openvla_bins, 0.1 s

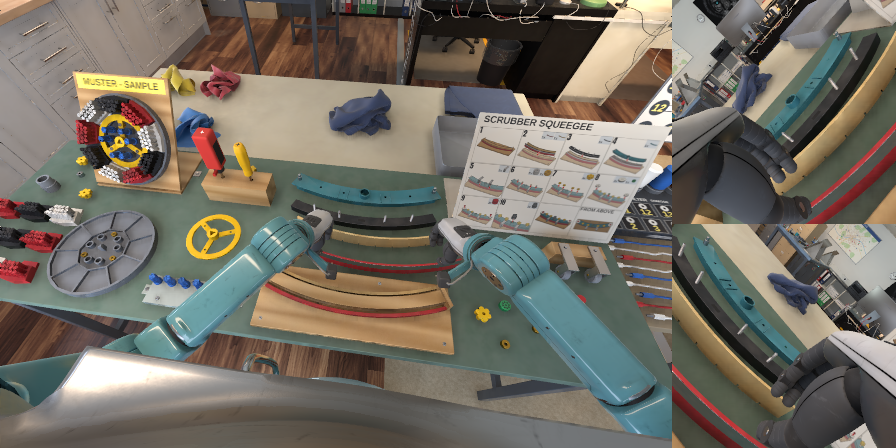R 231 60 625, -1 47 88, -8 -88 47, 26, tips 15 26 125, 21 67 126, 4 68 125. L -32 44 651, 4 48 88, -33 83 -45, 26, tips 15 -26 125, 21 -67 126, 4 -68 125. Base. Camera 651, 0 -58 -82

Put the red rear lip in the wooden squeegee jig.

125 131 132 128 128 128 59 128 132 127 128 126 127 128 128 128 129 129 131 128 128 128 44 128 121 126 128 132 126 128 130 127 128 128 128
